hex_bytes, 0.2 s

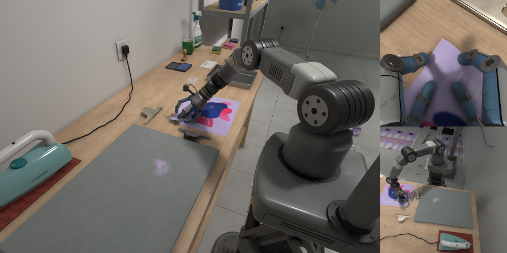R -17 562 826, -68 71 -18, 30 50 81, 46, tips 0 -33 123, 32 0 123, 0 26 122, -26 0 122. Camera 585, 2 60 80, 100 -3 0

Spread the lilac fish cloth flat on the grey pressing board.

80380680480080080092B8007B380083B8008018007F480280C800802
